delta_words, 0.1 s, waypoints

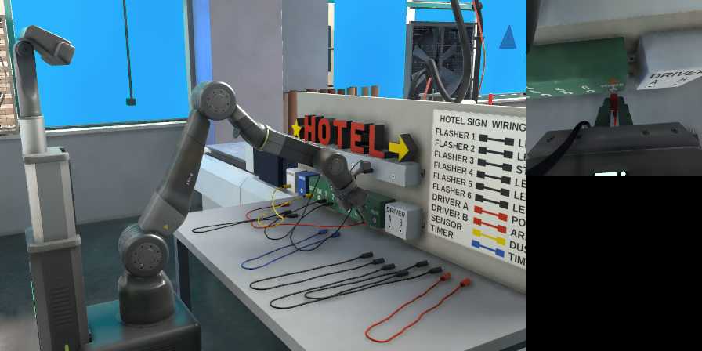R 299 454 1437, 52 81 26, 45 0 -89, 12. Base. Camera 1383, 0 21 98, 100 2 0

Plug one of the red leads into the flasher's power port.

R right 17 up 1 away 8 tipright 1 close 12 B500500500
